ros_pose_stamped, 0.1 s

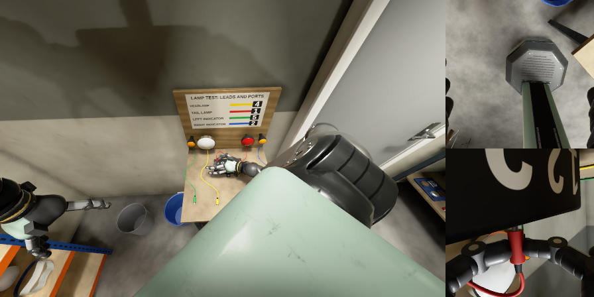R 489 -362 897, 90 27 -35, -28 96 1, 7, tips 0 -16 128, 23 77 145, 0 9 131, -23 76 145. L 451 179 1184, 0 0 -100, 0 -100 0, 126, tips 0 76 145, 23 -74 147, 0 -74 147, -23 -74 147. Base. Head -43 52. Camera 109 -53 1634, 45 -43 -79, -69 -73 0
right_pose: {position: {x: 0.4888, y: -0.3617, z: 0.8971}, orientation: {x: -0.115, y: 0.813, z: 0.086, w: 0.565}}
right_gripper: {position: 0.0072}
right_thumb: {thumb_x: 0.0000, thumb_y: -0.0158, thumb_z: 0.1284}
right_index: {index_x: 0.0230, index_y: 0.0770, index_z: 0.1453}
right_middle: {middle_x: 0.0000, middle_y: 0.0090, middle_z: 0.1309}
right_ring: {ring_x: -0.0230, ring_y: 0.0762, ring_z: 0.1451}
left_pose: {position: {x: 0.4508, y: 0.1788, z: 1.1837}, orientation: {x: -1.000, y: 0.000, z: 0.001, w: 0.001}}
left_gripper: {position: 0.1261}
left_thumb: {thumb_x: 0.0000, thumb_y: 0.0758, thumb_z: 0.1449}
left_index: {index_x: 0.0230, index_y: -0.0741, index_z: 0.1465}
left_middle: {middle_x: 0.0000, middle_y: -0.0741, middle_z: 0.1465}
left_ring: {ring_x: -0.0230, ring_y: -0.0741, ring_z: 0.1465}
base: {forward: 0.0000, left: 0.0000, turn_left: 0.000}
head: {pan: -0.758, tilt: 0.902}

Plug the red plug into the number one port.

right_pose: {position: {x: 0.4887, y: -0.3609, z: 0.8918}, orientation: {x: -0.114, y: 0.810, z: 0.086, w: 0.569}}
right_gripper: {position: 0.0000}
right_thumb: {thumb_x: 0.0000, thumb_y: -0.0067, thumb_z: 0.1237}
right_index: {index_x: 0.0230, index_y: 0.0771, index_z: 0.1452}
right_middle: {middle_x: 0.0000, middle_y: -0.0051, middle_z: 0.1224}
right_ring: {ring_x: -0.0230, ring_y: 0.0762, ring_z: 0.1458}
left_pose: {position: {x: 0.4509, y: 0.1786, z: 1.1836}, orientation: {x: -1.000, y: 0.000, z: 0.000, w: 0.000}}
